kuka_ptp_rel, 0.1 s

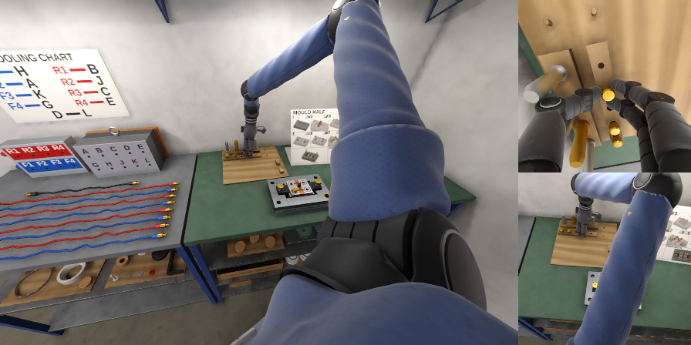R joints -47 132 15 90 -44 32 -6, 772 -607 43, 2 11 -99, -67 74 7, 9, tips 0 -15 175, 15 18 178, -15 14 177. Torso joints 664. Base. Head -44 40. Camera 118 -67 609, 55 -52 -65, -69 -72 0

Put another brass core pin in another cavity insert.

PTP_REL {A1 0.53, A2 0.08, A3 -0.12, A4 0.04, A5 -0.32, A6 0.32, A7 -0.10}
GRIP(0.0)
SET_thumb({thumb_x 0.0, thumb_y 1.2, thumb_z -1.0})
SET_index({index_x 0.0, index_y -1.2, index_z -0.8})
SET_middle({middle_x 0.0, middle_y -1.1, middle_z 0.0})
